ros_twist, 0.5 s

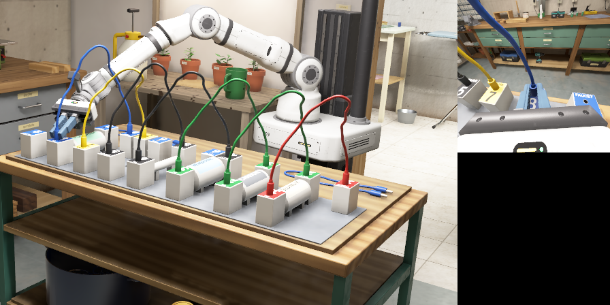R 883 -186 960, 83 37 -41, 41 -91 0, 13. Base. Camera 1876 1263 1424, -73 -63 -28, -66 75 6

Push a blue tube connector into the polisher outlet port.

twist: {linear: {x: 0.000, y: 0.000, z: 0.000}, angular: {x: 0.00, y: -0.01, z: 0.00}}
gripper: {position: 0.028}
cmd_vel: {linear: {x: 0.000, y: 0.000}, angular: {z: 0.000}}
